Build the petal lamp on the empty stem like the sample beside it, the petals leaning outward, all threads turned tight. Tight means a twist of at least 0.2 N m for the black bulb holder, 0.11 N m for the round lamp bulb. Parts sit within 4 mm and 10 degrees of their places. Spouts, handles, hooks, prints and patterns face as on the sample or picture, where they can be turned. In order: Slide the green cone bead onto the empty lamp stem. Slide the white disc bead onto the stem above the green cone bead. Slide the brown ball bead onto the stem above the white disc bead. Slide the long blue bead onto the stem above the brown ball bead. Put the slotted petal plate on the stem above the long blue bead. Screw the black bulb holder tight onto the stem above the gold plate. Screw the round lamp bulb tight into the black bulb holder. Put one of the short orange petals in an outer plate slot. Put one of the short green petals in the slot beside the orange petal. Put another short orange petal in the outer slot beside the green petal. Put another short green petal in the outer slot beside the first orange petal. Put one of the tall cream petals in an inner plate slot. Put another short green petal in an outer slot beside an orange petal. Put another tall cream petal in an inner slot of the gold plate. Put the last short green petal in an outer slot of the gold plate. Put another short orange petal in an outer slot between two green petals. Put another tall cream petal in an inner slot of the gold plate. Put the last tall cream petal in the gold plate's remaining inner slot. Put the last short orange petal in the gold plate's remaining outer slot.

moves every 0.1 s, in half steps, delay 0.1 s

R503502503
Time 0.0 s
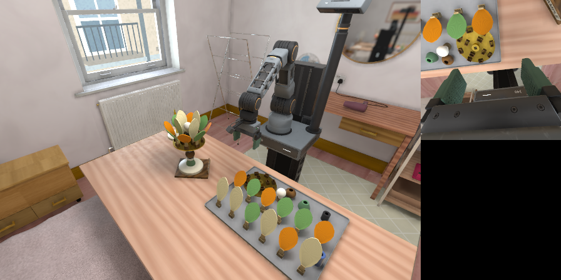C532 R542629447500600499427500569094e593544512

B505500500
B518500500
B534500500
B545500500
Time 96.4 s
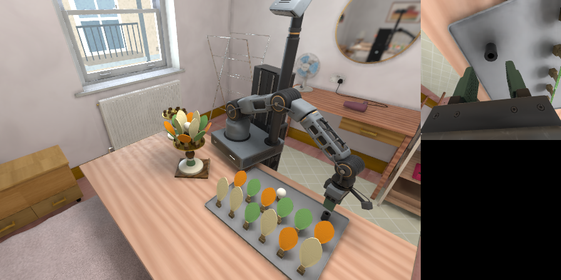C532 R623671391500600500420500441048e577583460

R497558506
R497556506
R495554507500500500460
R495542507500500500460
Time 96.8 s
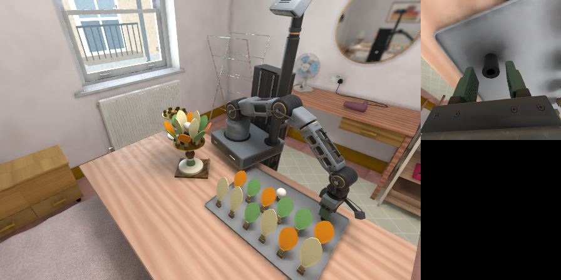C532 R623684391500600500419500441048e579589457

R497528506498500500460
R497514506500500500460
R495504505500500500466
R495502507
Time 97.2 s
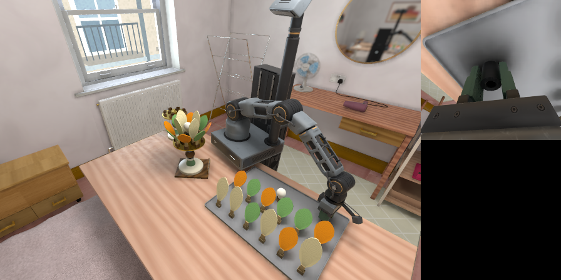C532 R623687391501600499419500441029e579592457

hold
hold
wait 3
R493502509
R493500509
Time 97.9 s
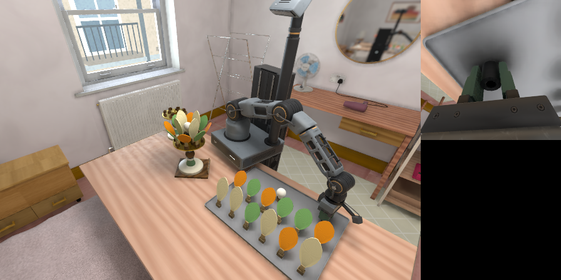C532 R623687391501600499419500441029e579591457

hold
hold
hold
R495484505
R495464505
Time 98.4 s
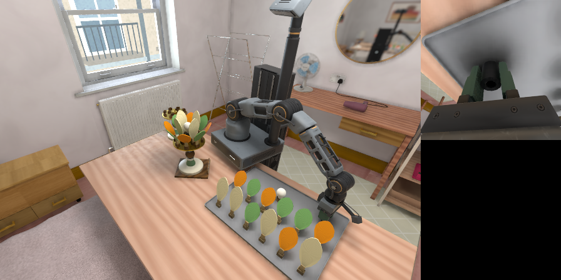C532 R623687391500600499419500441029e579590457

R493442507
R488434513
R475436523502498500500
R458444531502498498500
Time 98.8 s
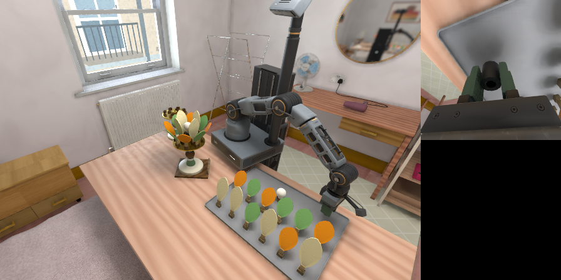C532 R621674392501600499419500441029e576580461

R440450539501498496500
R425454549501498496500
R416456554502498498500
R416456556504496499500
